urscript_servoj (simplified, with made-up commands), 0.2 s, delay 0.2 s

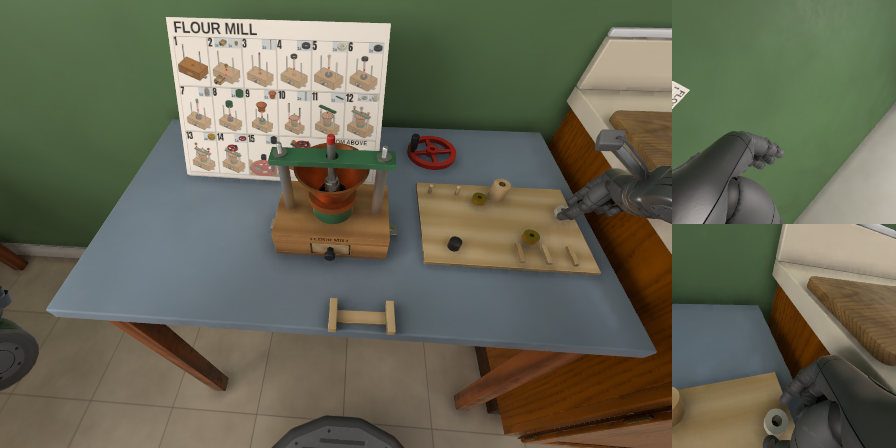R joints 110 73 -118 104 -129 50 -82, 550 -407 839, 22 26 -94, 76 -65 0, 22, tips 15 21 124, 15 72 125, 7 44 74, -10 40 66, -22 39 59. L joints -36 50 26 133 -103 -57 -41, 308 440 1123, 0 0 100, -97 -26 0, 96, tips 15 11 123, 21 -104 125, 4 -105 125, -12 -105 122, -28 -103 103. Torso joints 212. Base. Head 4 45. Camera 131 5 1291, 62 4 -79, 6 -100 -1
right: servoj([1.9143, 1.2693, -2.0616, 1.8194, -2.2587, 0.8671, -1.4380])
right: rq_move(197)
right: set_thumb([0.015, 0.021, 0.124])
right: set_index([0.015, 0.072, 0.125])
right: set_middle([0.007, 0.044, 0.074])
right: set_ring([-0.010, 0.040, 0.066])
right: set_little([-0.022, 0.039, 0.059])
left: servoj([-0.6295, 0.8758, 0.4502, 2.3211, -1.8000, -1.0027, -0.7192])
left: rq_move(0)
left: set_thumb([0.015, 0.011, 0.123])
left: set_index([0.021, -0.104, 0.125])
left: set_middle([0.004, -0.105, 0.125])
left: set_ring([-0.012, -0.105, 0.122])
left: set_little([-0.028, -0.103, 0.103])
set_torso([0.212])
set_base([0.000, 0.000, 0.0000])
set_head([0.0618, 0.7845])

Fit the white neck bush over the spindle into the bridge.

right: servoj([1.8919, 1.2598, -2.0646, 1.8066, -2.2755, 0.8550, -1.4183])
right: rq_move(194)
right: set_index([0.015, 0.072, 0.126])
right: set_middle([0.007, 0.044, 0.073])
right: set_ring([-0.010, 0.040, 0.067])
right: set_little([-0.021, 0.039, 0.059])
left: set_thumb([0.015, 0.011, 0.124])
left: set_index([0.021, -0.104, 0.124])
left: set_little([-0.028, -0.103, 0.104])
set_base([0.000, 0.000, 0.0001])
